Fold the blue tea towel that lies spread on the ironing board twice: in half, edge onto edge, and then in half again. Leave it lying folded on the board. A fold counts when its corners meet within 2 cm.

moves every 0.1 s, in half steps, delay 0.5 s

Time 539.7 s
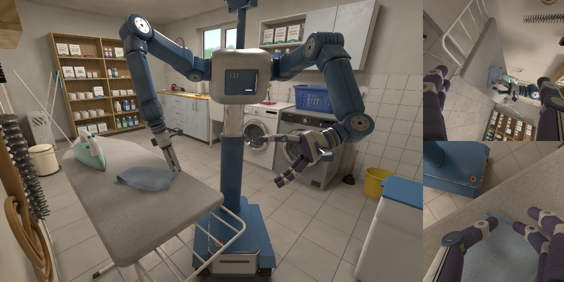C520 R460585434530595502529493404032t500498642i512557647m488537647e425458474 L543555378409541496459409499126t500576646i512426647m488426647e595474444

R491506535488492497500
R492506536489492498500
R492504533491494499500
R492502529493494500500
R494502527
R492502526497498501500
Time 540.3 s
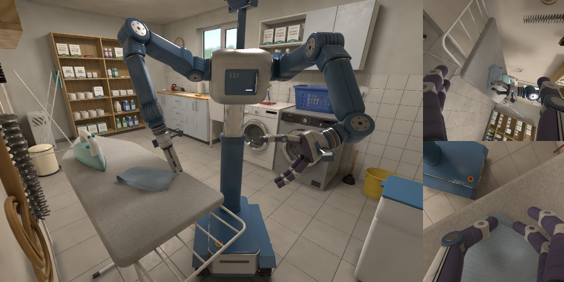C520 R461588437533594498532486406032t500498642i512557647m488537647e419462478 L543555378409541496459409499126t500576646i512426647m488426647e595474444

R490500525
R491494523
R491490523
hold
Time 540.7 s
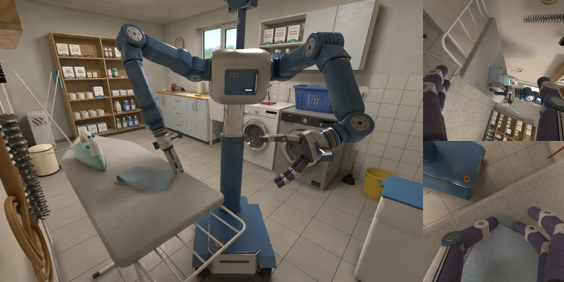C520 R461591438535593493535480408032t500498642i512557647m488537647e417466479 L543555378409541496459409499126t500576646i512426647m488426647e595474444

hold
hold
hold
R492484526
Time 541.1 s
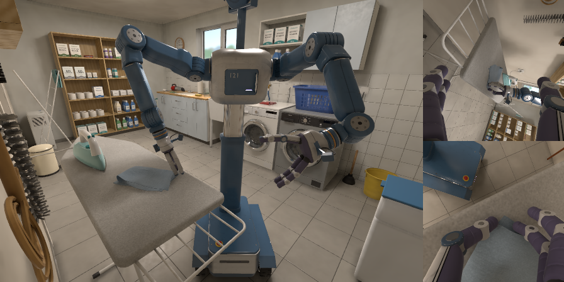C520 R461593439536593493535479409032t500498642i512557647m488537647e417467477 L543555378409541496459409499126t500576646i512426647m488426647e595474444

hold
R492484526
hold
hold
hold
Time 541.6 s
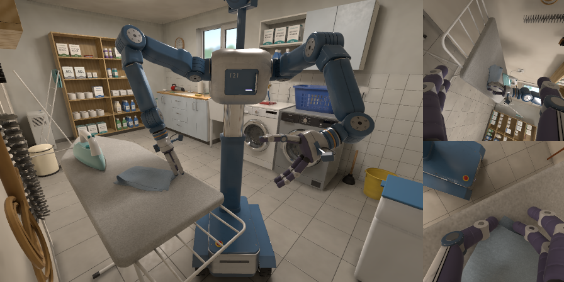C520 R461593439536593493535480409032t500498642i512557647m488537647e417467478 L543555378409541496459409499126t500576646i512426647m488426647e595474444

R488490521500494500500
R485494519500490500500
R486496517499490502500
R489496519
hold
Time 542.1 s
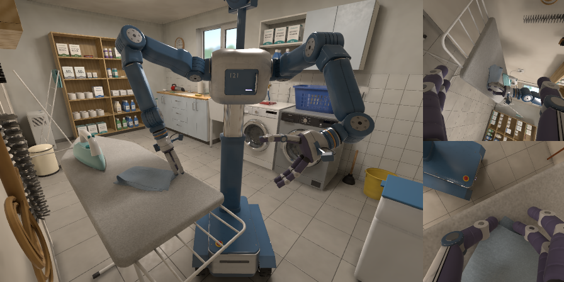C520 R461593439536593493535480409032t500498642i512557647m488537647e417467478 L543555378409541496459409499126t500576646i512426647m488426647e595474444

R489492519
hold
hold
Rm500491500
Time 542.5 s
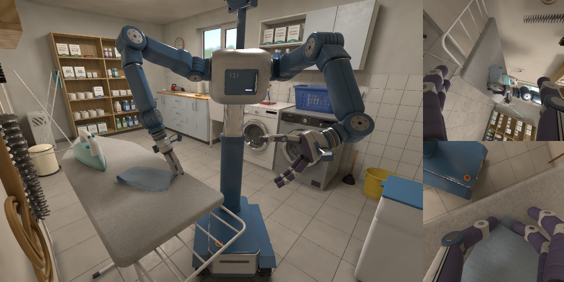C520 R460594439536593495540479411031t500499641i512557647m488537647e418467476 L543555378409541496459409499126t500576646i512426647m488426647e595474444

Rm500488500
hold
Rm500489500
hold
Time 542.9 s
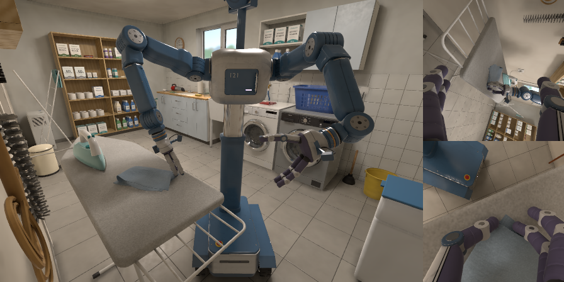C520 R460594439536593494539479410030t500499641i512557647m488535646e418467476 L543555378409541496459409499126t500576646i512426647m488426647e595474444

hold
hold
hold
hold
hold
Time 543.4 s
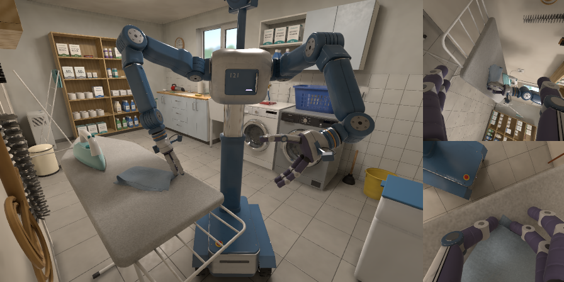C520 R461594438536593494539478411029t500498642i512557647m488532647e418467476 L543555378409540496460409499126t500576646i512426647m488426647e595474444

R489494524500496500500
R489494524497496501500
R488494525497498501500
R488492525497498501500
R489492524497498501500
R489492524498498499500
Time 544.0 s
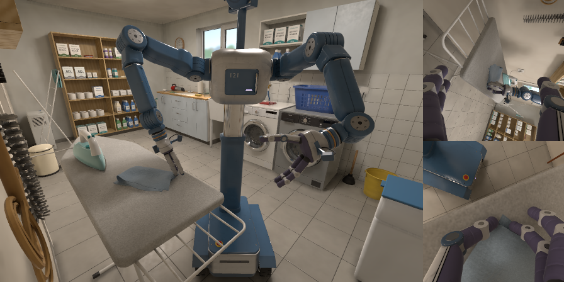C520 R461594438537593493539478411029t500498642i512557647m488531648e418467476 L543555378409540496460409499126t500576646i512426647m488426647e595474444

R489492524497498498500
R489492524496498499500
hold
R489490524500500500500
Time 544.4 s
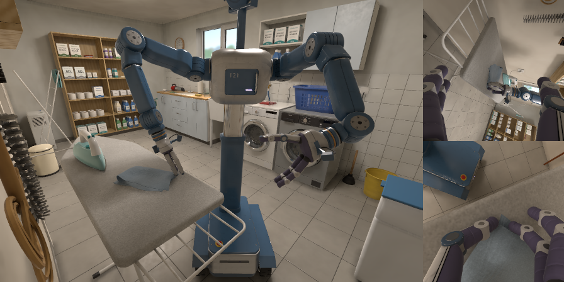C520 R461594438538592490539474412028t500499641i512557647m488530648e416468478 L543555378409540496460409499126t500576646i512426647m488426647e595474444

R489490524500500500500
hold
hold
R490490522
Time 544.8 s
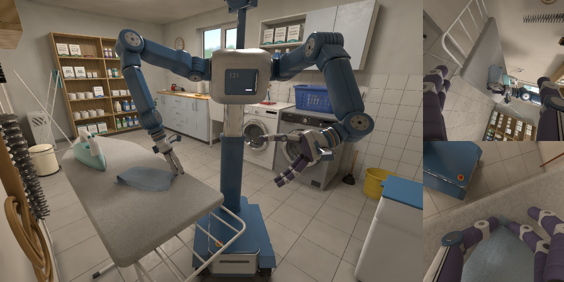C520 R461595438540591488540471413027t500499641i512557647m488529648e414470480 L543554378409540496460409499126t500576646i512426647m488426647e595474444

hold
hold
hold
R490490522502496501500
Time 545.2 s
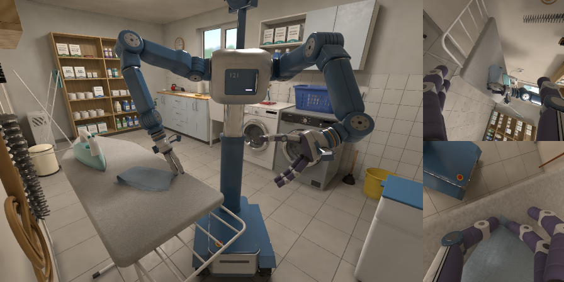C520 R461595438540591487540470413027t500499641i512557647m488529648e413470481 L543555378409540496460409499126t500576646i512426647m488426647e595474444

R488490521501490503500
R488490521501488503500
R489490519501488503500
R489490519502486501500
R489490519502486501500
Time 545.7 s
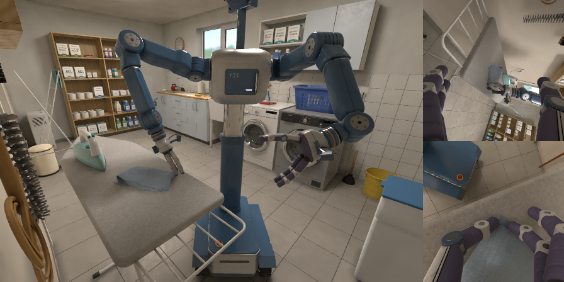C520 R461595438540591487540470413027t500499641i512557647m488529648e414470481 L543554378409540496460409499126t500576646i512426647m488426647e595474444

R489490519501486503500
R489490519501486503500
hold
hold
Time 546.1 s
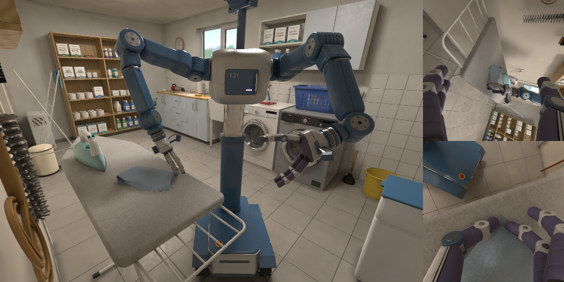C520 R461595438541591490547470417026t500499641i512557647m488527647e415469479 L543555378409540496460409499126t500576646i512426647m488426647e595474444

hold
Rm500493500
hold
hold
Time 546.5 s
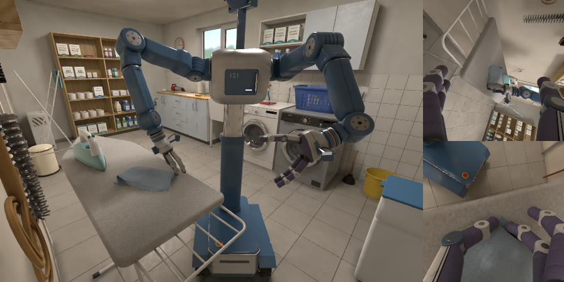C520 R461594438541591494555470422025t500499641i512557647m488526647e416469477 L543555378409541496459409499126t500576646i512426647m488426647e595474444

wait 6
R488480521
R490468522
R490462522502498501500
R489460524501496503500m500498499
R489460524
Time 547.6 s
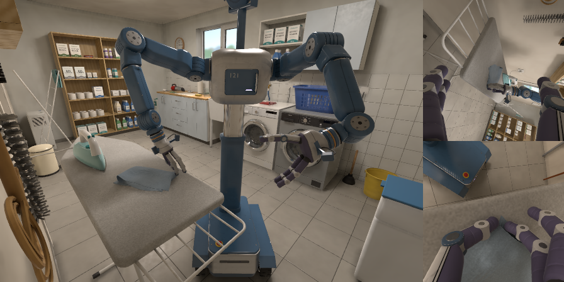C520 R461594438541591494555470422025t500499641i512557647m488524648e416469478 L543555378409540496460409499126t500576646i512426647m488426647e595474444

R489462524
hold
R490484522
R490490522
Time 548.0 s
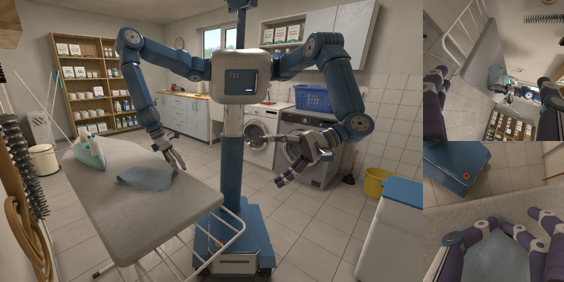C520 R460590438541591495555471422023t500498642i512557647m488519647e413467483 L543555378409541496459409499126t500576646i512426647m488426647e595474444

hold
R488490518499496504500
R471490490502496508500
R454488457505496513500
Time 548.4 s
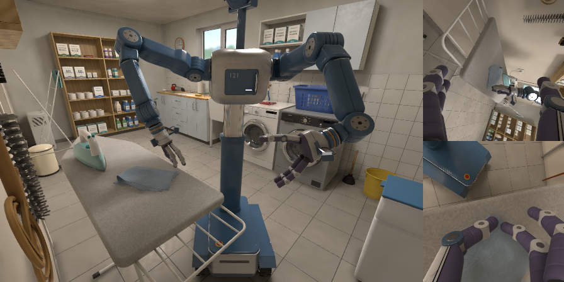C520 R460586438541591495555471422022t500498642i512557647m488518646e411467487 L543555378409541496459409499126t500576646i512426647m488426647e595474444

R446488434506494516500
R447488428506494516500
R450488427507496514500
R452490429507496514500
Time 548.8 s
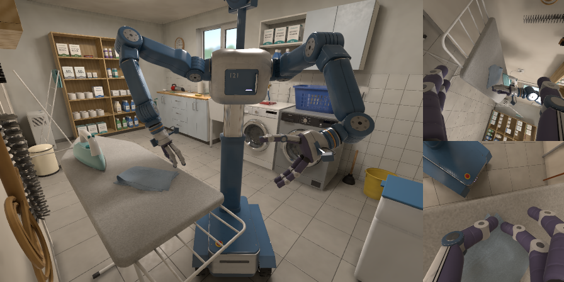C520 R459586437539592496556473422022t500498642i512557647m488518646e413465484 L543555378409541496459409499126t500576646i512426647m488426647e595474444

R450490427505496513500
R449492426507494514500
R449492429507494514500
R451492433507496514500
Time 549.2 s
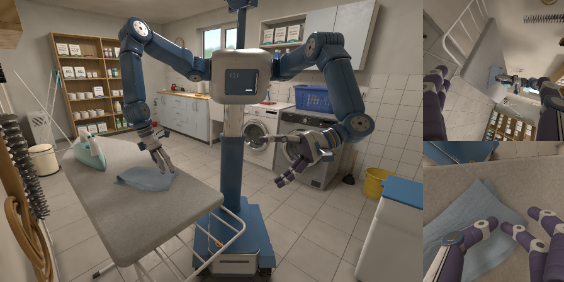C520 R448585420529596502562483423022t500498642i512557647m488518646e427460470 L543555378409541496459409499126t500576646i512426647m488426647e595474444

R469494460503498509500
R485496490
hold
hold
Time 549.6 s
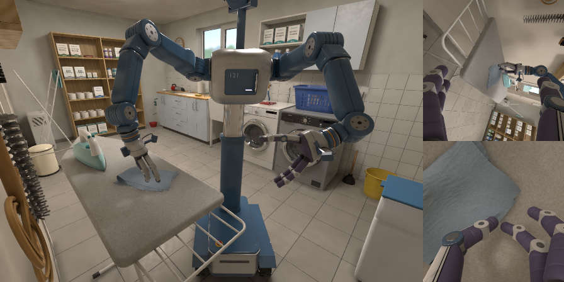C520 R438584404520598508566493426022t500498642i512557647m488518646e438466458 L543555378409541496459409499126t500576646i512426647m488426647e595474444

hold
hold
R497498505
R498500503
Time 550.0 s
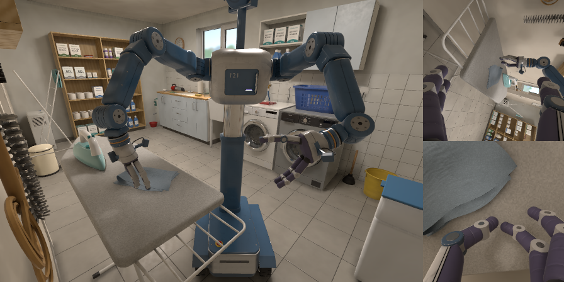C520 R435583398516598510568496427022t500498642i512557647m488518646e441470455 L543555378409541496459409499126t500576646i512426647m488426647e595474444

hold
hold
hold
Rt500485503i500503501m500512500
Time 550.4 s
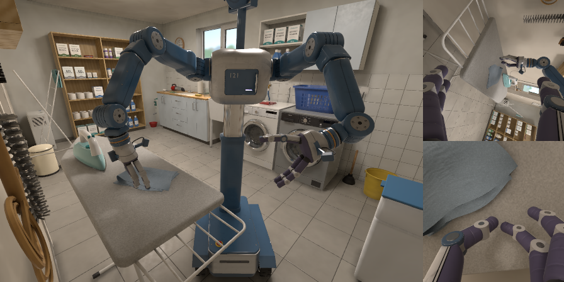C520 R434583398516598510568496426022t500498642i512557647m488518646e441470455 L543555378409541496459409499126t500576646i512426647m488426647e595474444

Rt500484504i500511498m500517503
Rt500479506i500512498m500517503
Rt500478504i500512497m500518501
Rt500478503i500509498m500518500
Rt500478501i500507498m500518499
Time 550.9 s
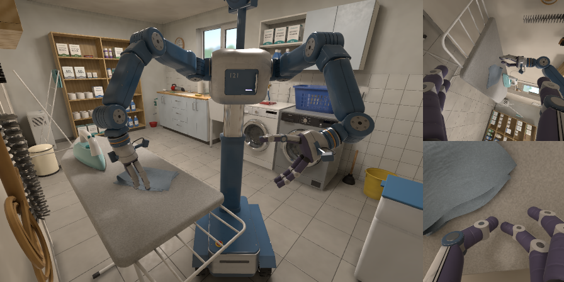C520 R435584397516598510568496426023t500498642i512558647m488518646e442471455 L543555378409541496459409499126t500576646i512426647m488426647e595474444

Rt500477500i500506499m500518499
Rt500481499i500506499m500518497
Rt500485499i500505499m500518496
Rt500489499i500506498m500516496
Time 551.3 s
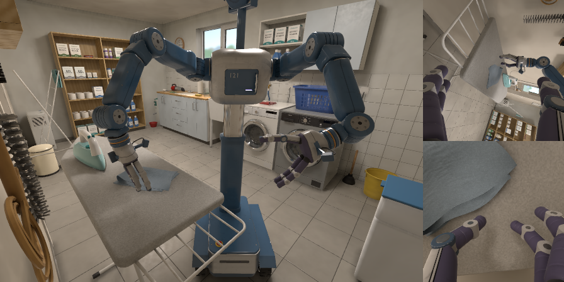C520 R435584397516598510568496426064t500473648i512570645m488538649e442471455 L543555378409541496459409499126t500576646i512426647m488426647e595474444

Rt500492500i500506498m500512497
Rt500493499i500506498m500508498
R495500507t500493499i500505498m500507498
R492510509t500492499i500505498m500506499
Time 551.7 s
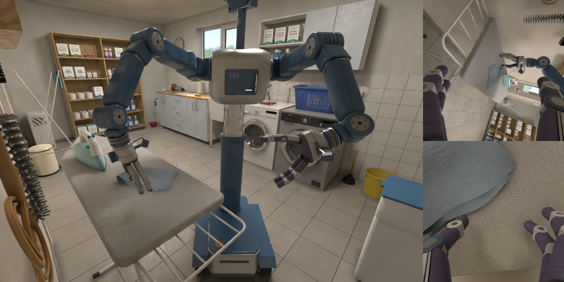C520 R435584397516598510568496426104t500448648i512578643m488560647e441471455 L543555378409541496459409499126t500576646i512426647m488426647e595474444

R488520511t500491498m500505498
R487524513t500490498m500505499
R488522511t500489497m500505499
R492518509t500491497m500505499
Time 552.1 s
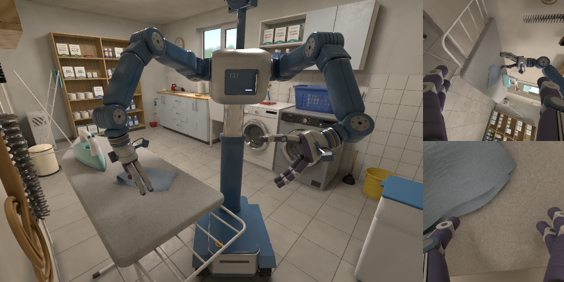C520 R435584397516598510568496426125t500438648i512585641m488574644e441471455 L543555378409541496459409499126t500576646i512426647m488426647e595474444

R497516508m500506498
R499514509m500506497
R497510508
R495510507
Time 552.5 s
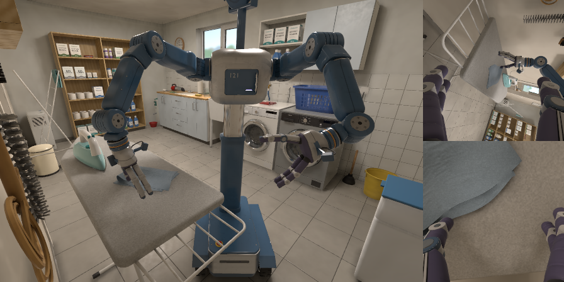C520 R433588398516598510568496426126t500427646i512590639m488581642e441475454 L543555378409541496459409499126t500576646i512426647m488426647e595474444

R497510508
hold
hold
hold
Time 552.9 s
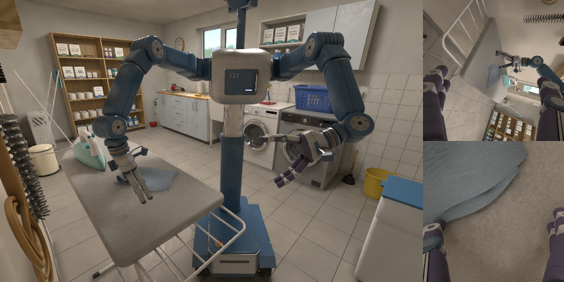C520 R433592398516598510568496426126t500420643i512590639m488588640e441478453 L543555378409541496459409499126t500576646i512426647m488426647e595474444

hold
R500500507
R505500503
R508500503
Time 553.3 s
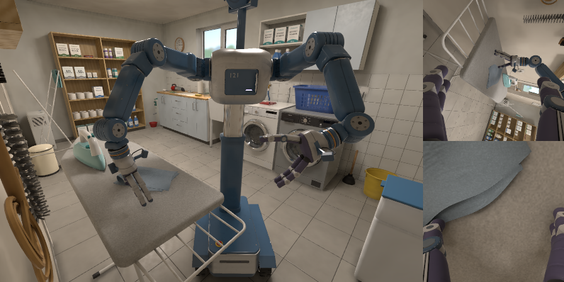C520 R433594398516598510568497427126t500419643i512590639m488590639e442479452 L543555378409540496460409499126t500576646i512426647m488426647e595474444

R511500502
R511498502
R511498502
R509498501
R508498503
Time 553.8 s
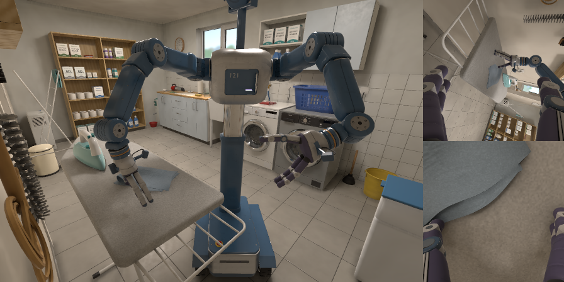C520 R433594397515598510568497427126t500417642i512590639m488590639e443479452 L543555378409541496459409499126t500576646i512426647m488426647e595474444

R505498503
hold
hold
hold
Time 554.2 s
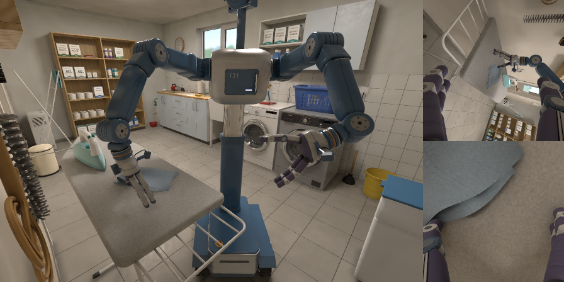C520 R436594396516598510568497427126t500417641i512590639m488590639e445479451 L543555378409541496459409499126t500576646i512426647m488426647e595474444

hold
R497488505
R494476501
R494470498
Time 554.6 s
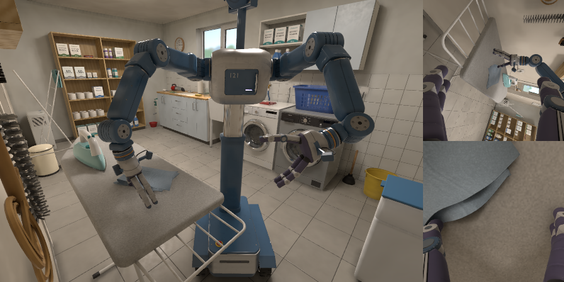C520 R437594396516598510568497427126t500417641i512590639m488590639e445479451 L543555378409541496459409499126t500576646i512426647m488426647e595474444

R492470497
R492470497
R492472497
R493472495
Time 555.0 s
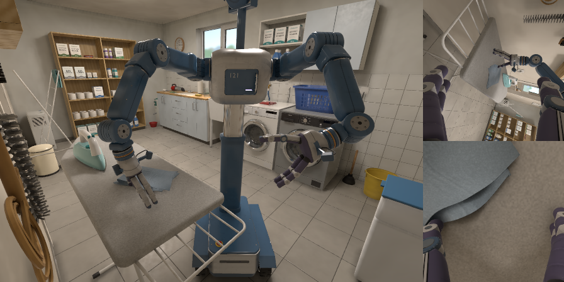C520 R437593396516598510568497427126t500418642i512590639m488590639e445478451 L543555378409541496459409499126t500576646i512426647m488426647e595474444

R493474495
R496480499
hold
hold
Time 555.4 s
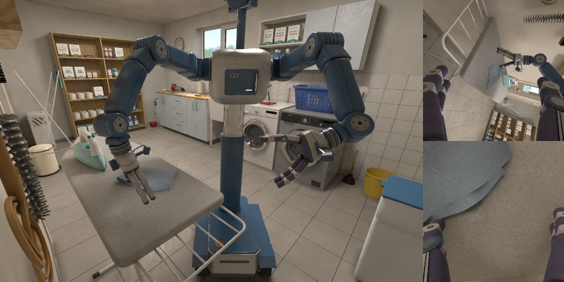C520 R436587393516598510568496426126t500419643i512590639m488590639e445476452 L543555378409541496459409499126t500576646i512426647m488426647e595474444

hold
hold
R489498519
R480498530
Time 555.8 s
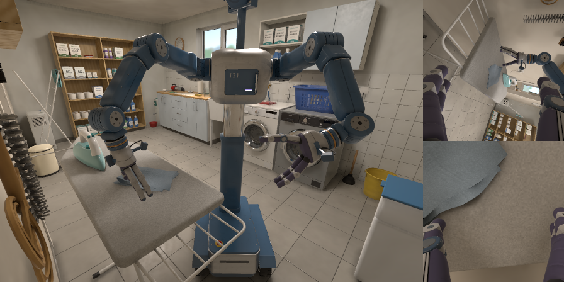C520 R435583391516598510568496426126t500419643i512590639m488590639e445475452 L543555378409541496459409499126t500576646i512426647m488426647e595474444

R472496537
R472496537
R475496536
R475498536
